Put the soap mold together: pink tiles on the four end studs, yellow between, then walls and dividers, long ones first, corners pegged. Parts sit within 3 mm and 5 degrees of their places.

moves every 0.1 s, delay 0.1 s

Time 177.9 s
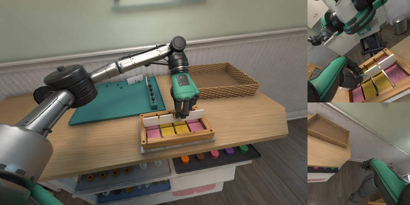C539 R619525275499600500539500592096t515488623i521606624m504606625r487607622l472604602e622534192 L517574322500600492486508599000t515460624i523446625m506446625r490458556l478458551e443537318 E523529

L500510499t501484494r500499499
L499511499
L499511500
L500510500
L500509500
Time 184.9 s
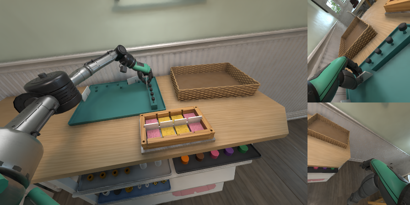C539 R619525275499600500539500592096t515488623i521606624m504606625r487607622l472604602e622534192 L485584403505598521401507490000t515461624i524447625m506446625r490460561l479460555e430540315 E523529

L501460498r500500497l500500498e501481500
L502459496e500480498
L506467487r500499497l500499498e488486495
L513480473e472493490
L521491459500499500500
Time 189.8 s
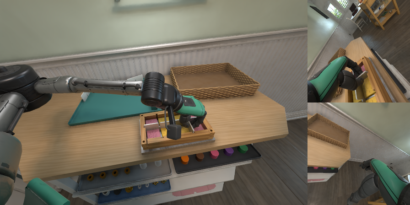C539 R619525275499600500539500592096t515488623i521606624m504606625r487607622l472604602e622534192 L527582316507598520402510485012t515467624i523440626m507440625r490458556l478459551e415532310 E523529

Lt500501500i501498500r500501504l501501504
L500499500r500502507l501502504
L500494500r500501505l501502503
L499487500l501501503
L496480501500497500500r500500502e495488497
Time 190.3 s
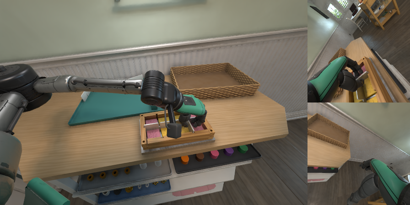C539 R619525275499600500539500592096t515488623i521606624m504606625r487607622l472604602e622534192 L527580316507598520402510485015t515468624i524438626m506438626r490460564l479462557e415532310 E523529

L490477504499493500500
L477484512499485500500r500500501l500499501
L464494519499477500500
L455498524498470499500
L450499526498467499500
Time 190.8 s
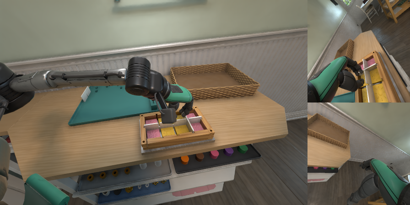C539 R619525275499600500539500592096t515488623i521606624m504606625r487607622l472604602e622534192 L512573323501598519412510453015t515468624i524438626m506438626r490460566l479461559e404530303 E523529

L449500526498466500500
L449500526498466500500
L449500527498466499500
L449500528499466499500
L448500528499465499500e487500487
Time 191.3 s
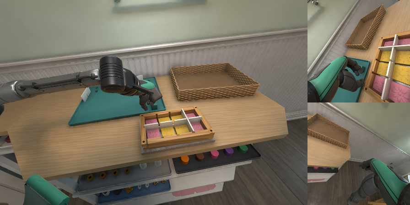C539 R619525275499600500539500592096t515488623i521606624m504606625r487607622l472604602e622534192 L484573338493599514458509410015t515468624i524438626m506438626r490460566l479461559e393533293 E523529

L448500527499465499500
L448499527500466499500
L448500527499466499500
L448500527500466499500
L448500528500466499500
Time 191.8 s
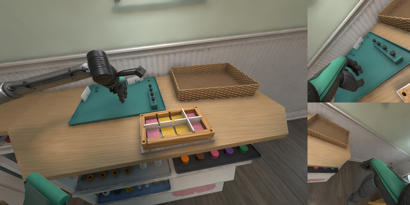C539 R619525275499600500539500592096t515488623i521606624m504606625r487607622l472604602e622534192 L459573351490599507515508401015t515468624i524438626m506438626r490460566l479461559e389534288 E523529

L447500528500465499500
L448500527501465499500
L448500527501466500500
L448500527501466500500e506496509
L448500527502466499500e509495511
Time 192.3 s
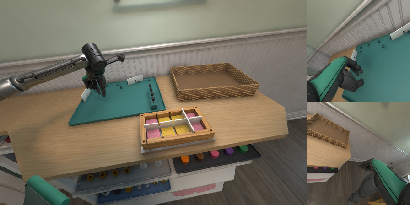C539 R619525275499600500539500592096t515488623i521606624m504606625r487607622l472604602e622534192 L428573367491600500576507435015t515468624i524438626m506438626r490460566l479461559e390534290 E523529

L447500527502466499500e512496514
L447500527502466500500e517497519
L448501527502466501500e521496521
L452506525503468501500
L458511521503472501500
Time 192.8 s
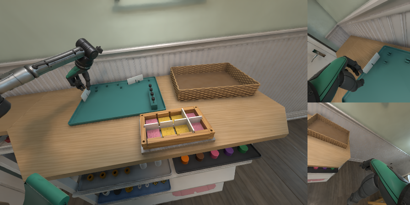C539 R619524275499600500539500592096t515488623i521606624m504606625r487607622l472604602e622534192 L403573381493600499599506487015t515468624i524438626m506438626r490460566l479461559e397532297 E523529

L472514515502481501500
L485513508501490501500
L494508503
hold
L500500500
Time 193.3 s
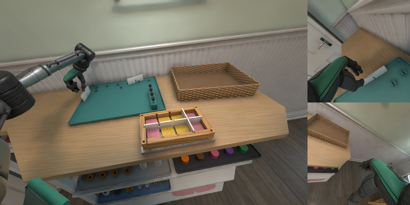C539 R619525274499600500539500592096t515488623i521606624m504606625r487607622l472604602e622534192 L392579386493600499599507512015t515468624i524438626m506438626r490460566l479461559e406533305 E523529

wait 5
Lt500499500i500502500m500501500
L500500500
L501500501
L503501503m500501500
L503504503
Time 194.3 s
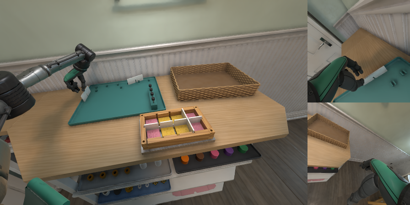C539 R619525275499600500539500592096t515488623i521606624m504606625r487607622l472604602e622534192 L392579386493600499599507512013t515467624i524440626m506439625r490460566l479461559e406533305 E523529

L502509502
L501511501
L500511500
L500510499
L500506500
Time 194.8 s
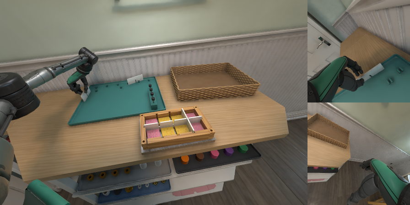C539 R619525275499600500539500592096t515488623i521606624m504606625r487607622l472604602e622534192 L393584387493600499599507512012t515467624i524440626m506440625r490460566l479461559e408535306 E523529

L500502500
hold
hold
Lt500497500i500504500m500503500
Lt500495500i500506500m500505500
L500500500t500495500i500507500m500505500
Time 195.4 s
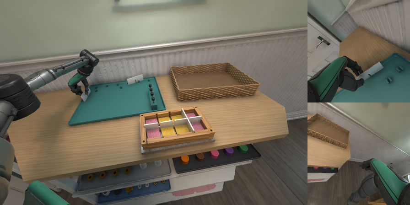C539 R619525275499600500539500592096t515488623i521606624m504606625r487607622l472604602e622534192 L393586387493600499599507512011t515467624i524441626m506440626r490460566l479461559e408535306 E523529

Lt500495500i500507500m500506500
Lt500495500m500506500
Lt500496499i499504499m500501499
Lt501489496i498506497m500503497r500500498l500500499
Lt502483493i497508496m499505496r500500497l500500497
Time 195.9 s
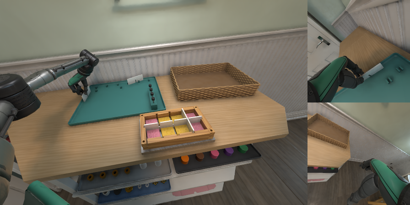C539 R619525275499600500539500592096t515488623i521606624m504606625r487607622l472604602e622534192 L393586387493600499599507512001t515463625i525447626m506447626r490460566l479461559e408535306 E523529

L500499500t502482493i497508496m499507496l501500497
L500494500i497510496m499509496r500500497
L500487499r500500497l501499498
L504474497501503500500l500500498
L510463495500507500500m500508496r500500497l500500498
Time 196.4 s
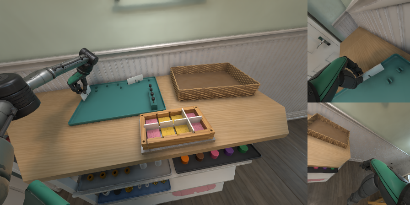C539 R619525274499600500539500592096t515488623i521606624m504606625r487607622l472604602e622534192 L393583387493600499599507512000t515461624i523447626m506446625r490460562l479461556e408535306 E523529

L522460489500516499500l500500498e481487485
L534465483500525499500r500499497l500499498e474490478
L541478478500531500500
L544490477500533500500
L545498477499534500500r500499498l500499499
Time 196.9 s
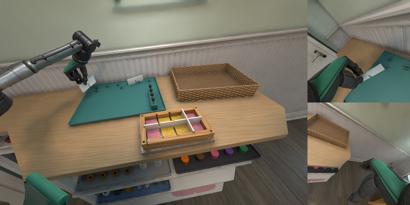C539 R619525275499600500539500592096t515488623i521606624m504606625r487607622l472604602e622534192 L407566381493600503597507476000t515461624i523448626m507447625r490459558l479460553e397531297 E523529

L546500478499534500500
L546500478499534499500
L545500477499534499500r499499499l500499499
L545500477499535499500
L546501477499535499500
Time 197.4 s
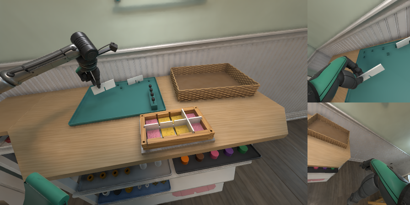C539 R619525275499600500539500592096t515488623i521606624m504606625r487607622l472604602e622534192 L432565368495600506564508423000t515461624i523448626m507447625r490458556l478459551e388534287 E523529

L546501477500534499500
L546501477500534499500
L545500478499535499500
L545500478499535499500
L545500478500534499500
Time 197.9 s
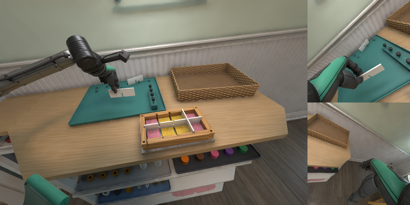C539 R619525275499600500539500592096t515488623i521606624m504606625r487607622l472604602e622534192 L456565356499600507504507400000t515461624i523448626m507447625r490458556l478458551e385535283 E523529

L546500478500534499500
L546500478499535499500
Re501500500 L546500478499535499500e508494511
L546500478500535499500e511493516
L546500478500534499500e514493519
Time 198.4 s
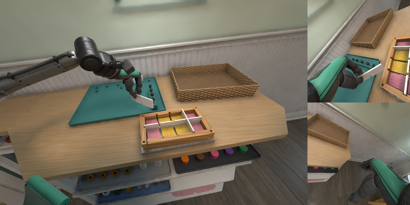C539 R619525275499600500539500592096t515488623i521606624m504606625r487607622l472604602e622535192 L481565343503600506443507418000t515461624i523448626m507447625r490458556l478458551e388534286 E523529

L546501478499534499500e519493522
L545500479499534499500
L542502480499532499500
L537505483500527499500
L525509489500518499500
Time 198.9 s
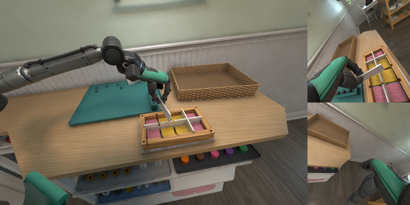C539 R619525275499600500539500592096t515488623i521606624m504606625r487607622l472604602e622535192 L505565331506600502406506468000t515461624i523448626m507447625r490458556l478458551e398530298 E523529

L513512494499510499500
L505508497
hold
hold
hold
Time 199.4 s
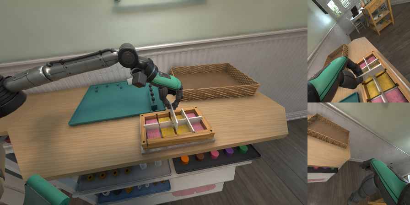C539 R619525275499600500539500592096t515488623i521606624m504606625r487607622l472604602e622535192 L512569327507600501401507485000t515461624i523448626m507447625r490458556l478458551e404530303 E523529

L501502499500498500500
L501504498499496500500
L500507499
L500509499t503483493i498509496r500499500
L500507499500499500500
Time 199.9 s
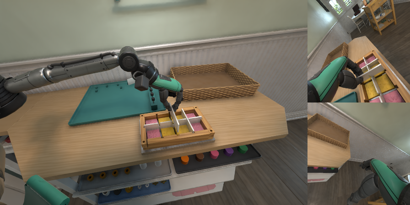C539 R619525275499600500539500592096t515488623i521606624m504606625r487607622l472604602e622535192 L512572327507600500402507482000t515461624i523448626m507447625r490458556l478458551e403531303 E523529

L500504500
L500503500
L500504500
L500506500
L500509500
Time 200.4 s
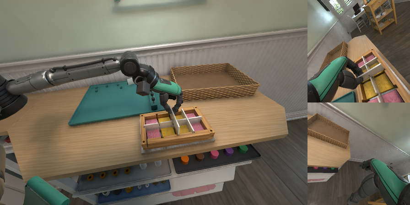C539 R619525275499600500539500592096t515488623i521606624m504606625r487607622l472604602e622535192 L512574327507600500402507481000t515461624i524447626m507447625r490457556l478458551e403532303 E523529

L500511500e500500500
L500511500e500500500
L500510500e500501500
L499511499
L499507499
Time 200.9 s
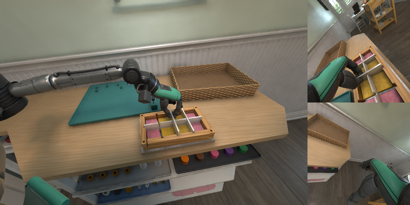C539 R619525275499600500539500592096t515488623i521606624m504606625r487607622l472604602e622535193 L513580327507600500402507481000t515461624i524447626m507446625r490457556l478458551e403532303 E523529

L500504500
hold
L500501500
hold
hold
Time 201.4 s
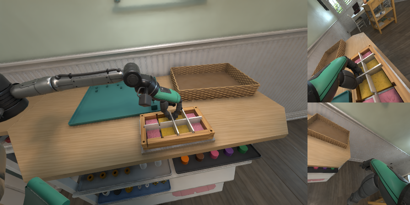C539 R619525275499600500539500592096t515488623i521606624m504606625r487607622l472604602e622535193 L512582327507600500402507481000t515461624i524447626m507447625r490457556l478458551e403533303 E523529

Lt501491497i499505498m499504498
L500500500t500500501i500501500m500501500
Lt500501500i500499500m500499500
Lt500501500i500498500m500498500
Lt500501499i500497500m500497500
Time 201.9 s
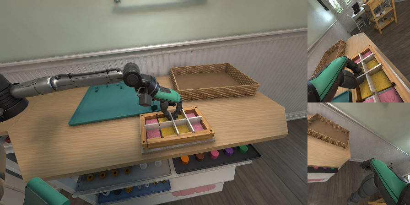C539 R619525275499600500539500592096t515488623i521606624m504606625r487607622l472604602e622535192 L512582327507600500402507481002t515463625i524446626m507446625r490457556l478458551e403533303 E523529

Lt500502500i500497500m500497500
Lt500506500i500493500m500494500r500502503l501502502
Lt500505500r500503504l500501503
Lt500503500r500502507l501502506
Ll500501504
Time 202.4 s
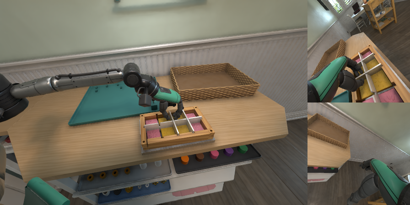C539 R619525275499600500539500592096t515488623i521606624m504606625r487607622l472604602e622535192 L512582327507600500402507481014t515468624i524439626m507439625r490460560l478459554e403533303 E523529

L500497500r500500504
L500492500r500500502l500500502
L498484502500499500500r500500502
L496476507500496500500r500500502
L490477518499490499500l500500501
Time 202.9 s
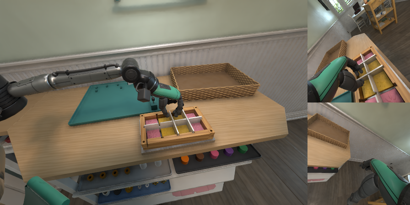C539 R619525275499600500539500592096t515488623i521606624m504606625r487607622l472604602e622535192 L512577328507600500402507479015t515468624i524438626m507438625r490460565l478460558e403532302 E523529

L481487532498482499500
L474495544497475499500
L470499552497471499500l501500501
L469500555498469498500e497498497
L468500555498468498500l501501501e498498498
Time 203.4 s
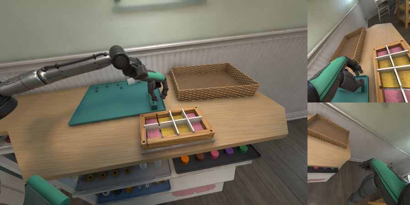C539 R619525275499600500539500592096t515488623i521606624m504606625r487607622l472604602e622535192 L500572349509600499419507441015t515468624i524438626m507438625r490460566l478460559e399532299 E523529

L468499555498468498500e501498501
Re500498497 L468500555499469498500
L469500556499469498500
L469500555499468498500
L469500555500468497500
